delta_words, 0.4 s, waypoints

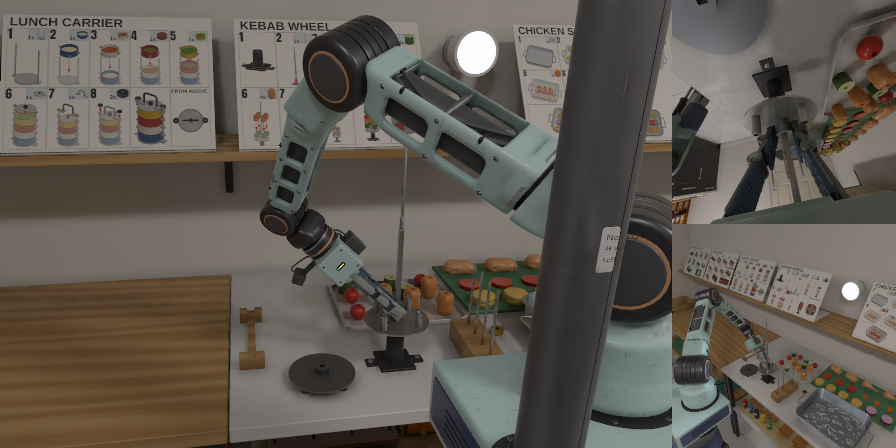R 112 480 929, 70 70 12, -17 0 98, 25. Base. Camera 603, 0 32 95, 100 -1 0

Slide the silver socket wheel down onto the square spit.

R left 1 near 1 tipaway 0 open 15 B500500500
